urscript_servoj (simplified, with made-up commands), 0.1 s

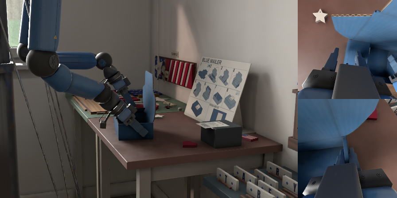R joints -41 -16 87 -47 -50 72, 402 -103 31, 70 -14 -70, -14 -99 6, 14. L joints -21 -19 108 -7 -58 15, 417 113 101, 53 -8 -85, -14 -99 1, 50. Torso joints 801. Base. Camera -49 -1502 427, 32 93 -18, 95 -32 0
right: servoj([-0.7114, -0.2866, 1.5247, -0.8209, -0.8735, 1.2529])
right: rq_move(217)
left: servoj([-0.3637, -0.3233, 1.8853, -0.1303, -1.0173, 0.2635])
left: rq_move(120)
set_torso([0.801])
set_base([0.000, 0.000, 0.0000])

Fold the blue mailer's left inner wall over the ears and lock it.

right: servoj([-0.7242, -0.2715, 1.4818, -0.8727, -0.8783, 1.2941])
right: rq_move(234)
left: servoj([-0.4713, -0.3160, 1.7350, -0.3176, -0.7961, 0.4627])
left: rq_move(118)
set_base([0.000, 0.000, 0.0003])
